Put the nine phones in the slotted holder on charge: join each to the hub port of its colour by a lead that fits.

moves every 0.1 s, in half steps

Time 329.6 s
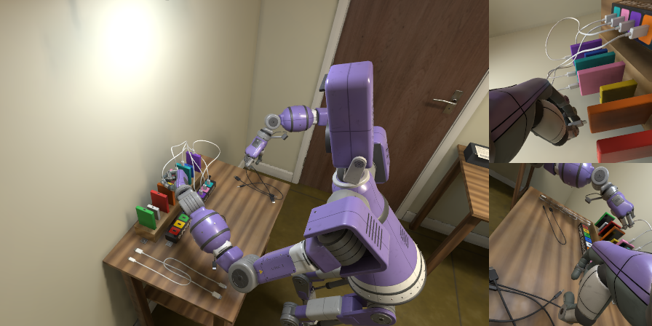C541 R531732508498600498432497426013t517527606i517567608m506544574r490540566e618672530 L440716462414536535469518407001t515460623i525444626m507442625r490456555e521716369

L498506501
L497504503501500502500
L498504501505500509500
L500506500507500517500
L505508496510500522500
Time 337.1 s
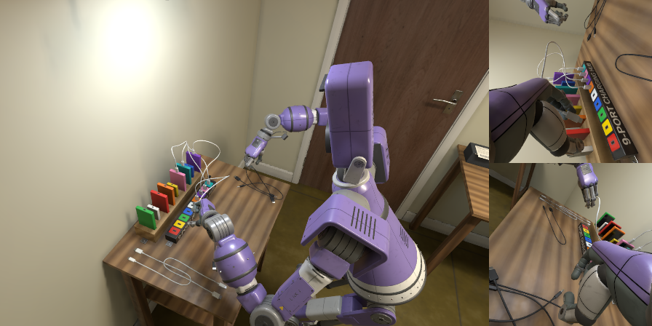C541 R531732508498600498432497426013t517527606i517567608m506544574r490540566e618672530 L473724425432571521480510403040t515481625i523426626m506425626r490459566e537725341

L508528483494494473500e499500504
L504524486495494474500
L503524489495494474500
L503524487495494476500
L503522489497494476500
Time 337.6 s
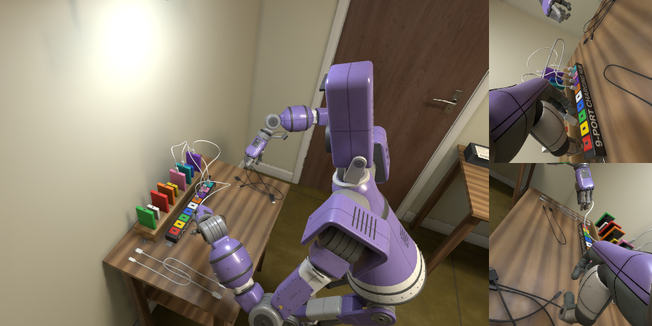C541 R531732508498600498432497426013t517527606i517567608m506544574r490540566e618672530 L474731421449585515486509401040t515481625i523426626m506425626r490459566e536725342

L503524487497494474500
L505524488497494474500
L503524487495494476500
L503524489495494476500
L503524487495492474500
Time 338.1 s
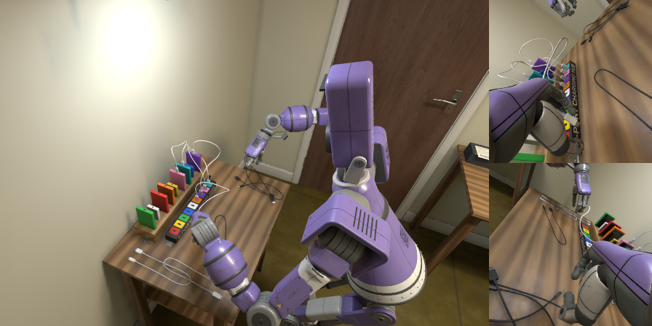C541 R531732508498600498432497426013t517527606i517567608m506544574r490540566e618672530 L476737418468594510494508401040t515481625i523426626m506425626r490459566e535724342

L505524488495494474500
L503524487495494474500
L503524487497494474500
L503526487497492474500
L503526487495494476500
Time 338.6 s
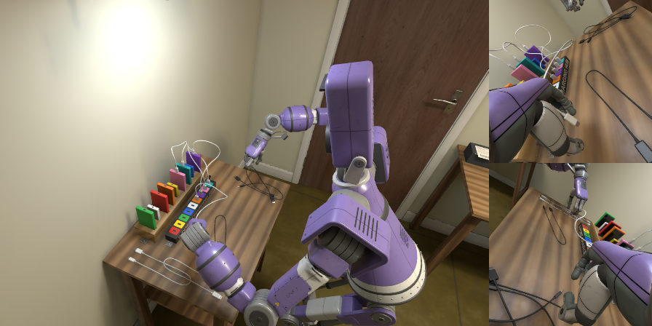C541 R531732508498600498432497426013t517527606i517567608m506544574r490540566e618672530 L478743414488599506501506400040t515481625i523426626m506425626r490459566e533723344

L503522489496494478500
L502518491498496484500
L501508496498498492500
hold
hold
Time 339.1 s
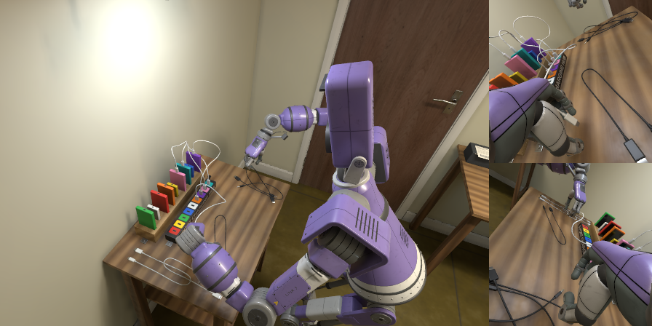C541 R531732508498600498432497426013t517527606i517567608m506544574r490540566e618672530 L478747413499600503504503400040t515481625i523426626m506425626r490459566e532722345

hold
Lt504498500i500497500
Lt527485498i501481499m500489502r500501505
Lt548464487i503456491m500472502r499495530
Lt548446470i503444479m499439489r496456553
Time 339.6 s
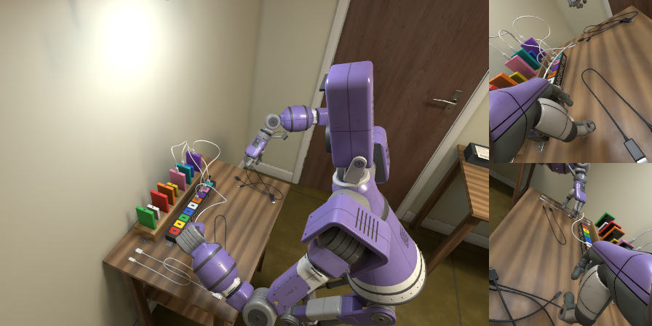C541 R531732508498600498432497426013t517527606i517567608m506544574r490540566e618672530 L478747413499600503504503400044t553459619i526394622m507405628r489460586e532722344

Lt523437457i502453474m498438478r494411536
Lt495448461i500476482m498455476r494406503
Lt486468476i500489490
Lt488487491i500496495m499493493r499481486
Lt493496499r500495494
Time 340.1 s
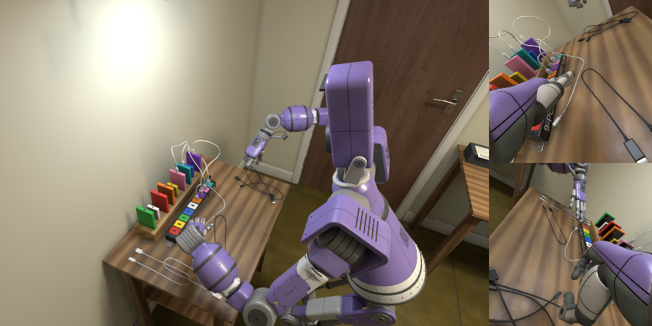C541 R531732508498600498432497426013t517527606i517567608m506544574r490540566e618672530 L478747413499600503504503400030t559397574i527357598m504347603r483361603e532722344

Lt496499500i500498498r499495494
L501498502496500499500i500498497
L501492502485500498500
L499484504477500498500r500499499
L498480507468500498500
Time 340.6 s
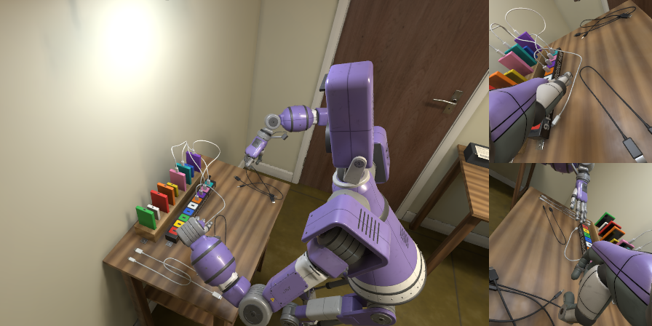C541 R531732508498600498432497426013t517527606i517567608m506544574r490540566e618672530 L478745413500600492504492400029t556396574i526359600m504347602r482355597e528720346

L500478508464500498500
L500478508464500498500
L500478508464500498500
L500480506464500498500e460464536
L500482506465500500500e459456530
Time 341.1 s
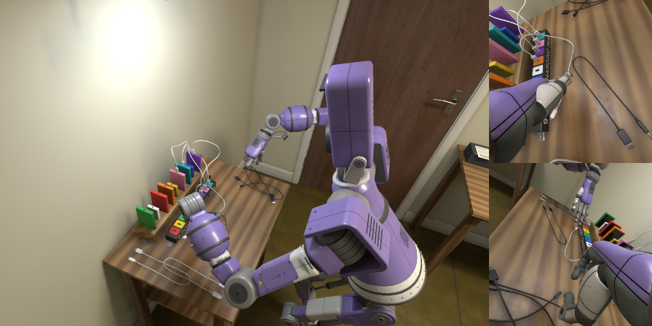C541 R531732508498600498432497426013t517527606i517567608m506544574r490540566e618672530 L479739413502592460504460408029t556396574i526359600m504347602r482355597e518712356

L500486506466500499500e462454527
L500488506466500499500e466456528
L500492506468500498500e469458530
L499494504471500500500e473460528
L499494504471500500500e477462529
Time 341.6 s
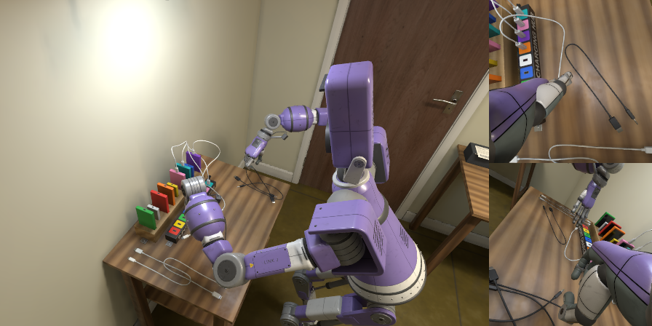C541 R531732508498600498432497426013t517527606i517567608m506544574r490540566e618672530 L478736414503577436503436423029t556396574i526359600m504347602r482355597e509701363

L501496504470500498500e481462535
L502496506470500498500e484462538
L499496504473500499500e486464537
L499496504475500499500e489466536
L499498502479500500500
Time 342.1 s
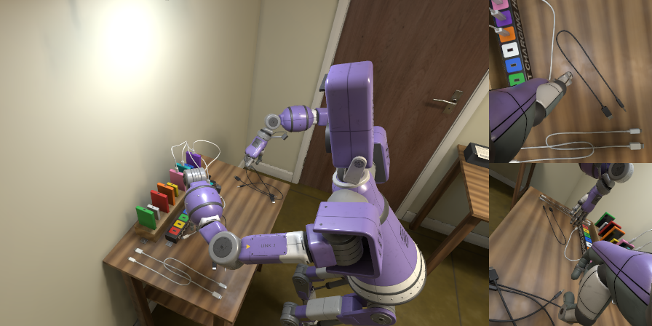C541 R531732508498600498432497426013t517527606i517567608m506544574r490540566e618672530 L478735414504558419502419442029t556396574i526359600m504347602r482355597e505692372

hold
hold
hold
hold
hold
L500490500e493488498
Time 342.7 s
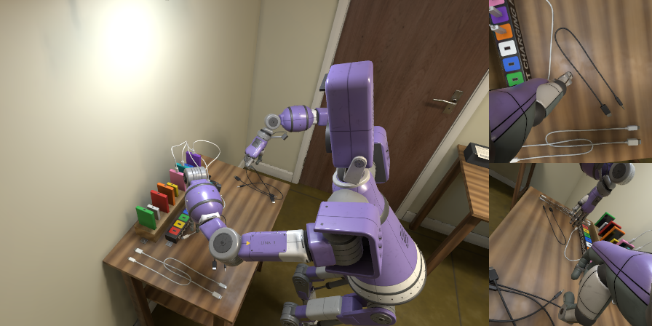C541 R531732508498600498432497426013t517527606i517567608m506544574r490540566e618672530 L478735414504556417502417444029t556396574i526359600m504347602r482355597e505691374

L500472500e488474495
L500452500e484460494
L500438500e481448493
L499434496504498501500e482444482
L500436492515498500500e484448465
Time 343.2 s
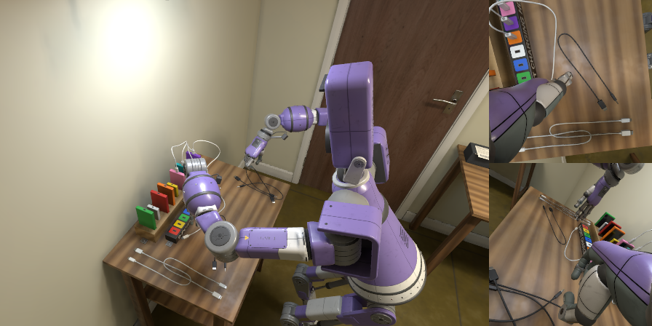C541 R531732508498600498432497426013t517527606i517567608m506544574r490540566e618672530 L478723414503557418502418443029t556396574i526359600m504347602r482355597e501681372

L500452484527500501500e488460435
L501480475542500501500e493474402
L502502468554500501500e505492378
L502510464560498500500e521510367
L502514462562500499500e536530369
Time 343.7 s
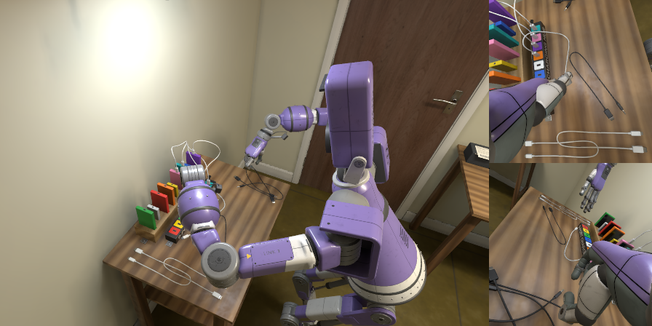C541 R531732508497600498432497426013t517527606i517567608m506544574r490540566e618672530 L479719409502583445503445417029t556396574i526359600m504347602r482355597e501676348

L502516462561500502500e548536376
L500516463561500502500
L500514465557498503500
L500514469548498501500
L499512475538500502500
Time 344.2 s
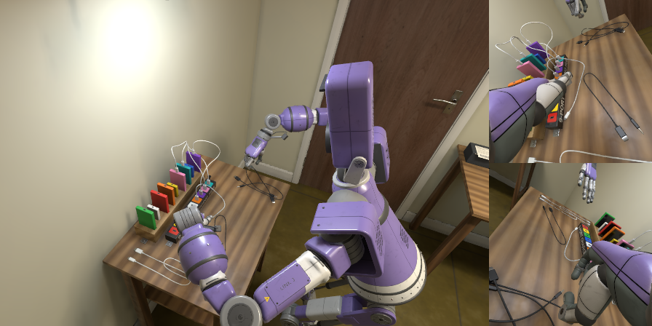C541 R531732508497600498432497426013t517527606i517567608m506544574r490540566e618672530 L479723402501600492504492400029t556396574i526359600m504347602r482355597e515682320

L500508484527500501500
hold
hold
hold
Lt500500501i499501501m500501501
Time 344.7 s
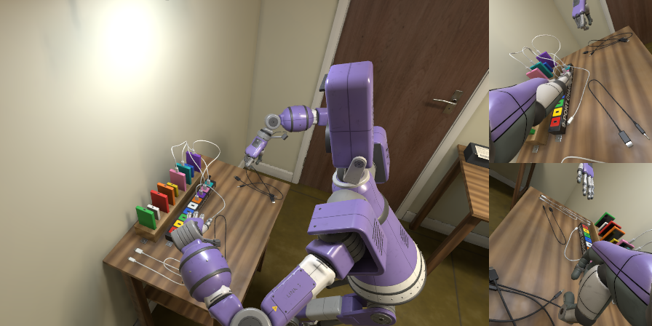C541 R531732508498600498432497426013t517527606i517567608m506544574r490540566e618672530 L479724400500600504504504400029t556396574i526358600m504347602r482355597e520682314

Lt502508507i494518516m500519515r500507507
Lt498520512i491551528m499567522r502542523
Lt488534512i493577522m501599492r505587508
Lt475542504i497570508m503584456r507593465
Lt471539495m502541452r506558446
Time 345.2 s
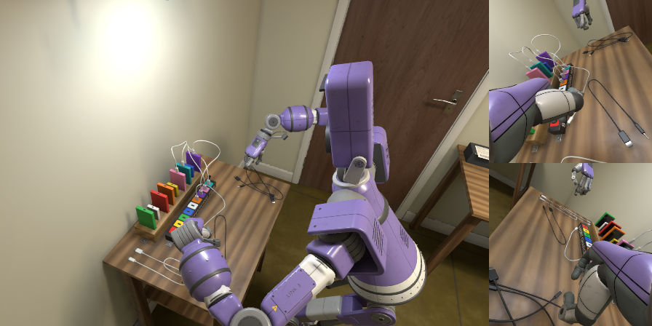C541 R531732508498600498432497426013t517527606i517567608m506544574r490540566e618672530 L479724400500600504504504400000t544428587i517433629m505447601r487443606e520682314

Lt480526495
Lt490512496i500506498m500501493
Lt495503497i500503499
L498506507500498500500t498502499
L490516524500492500500t497502498i500501500
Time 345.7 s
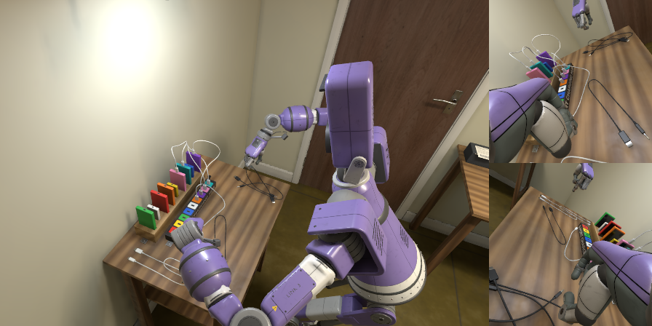C541 R531732508498600498432497426013t517527606i517567608m506544574r490540566e618672530 L479724401500600504505504400000t523454582i517451625m506456575r490460566e519682315

L482530547500484500500
L474542572500474500500
L469552590500468500500
L464558600501466502500
L464562600501466502500
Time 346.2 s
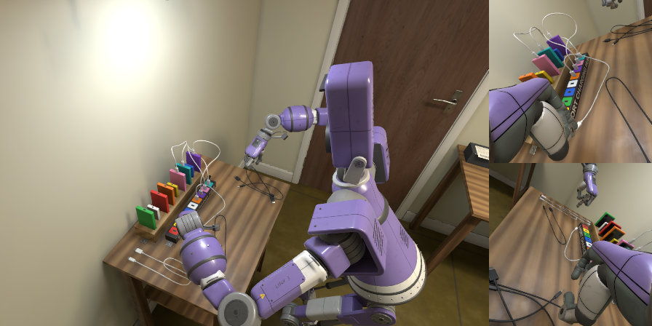C541 R531732508498600498432497426013t517527606i517567608m506544574r490540566e618672530 L472735419500600503526503404000t521456580i517452625m506456575r490460566e513691329

L466564599501464502500
L470568587501470502500
L482572553499482502500
L491568521501490502500e506524529
L497554505501496502500
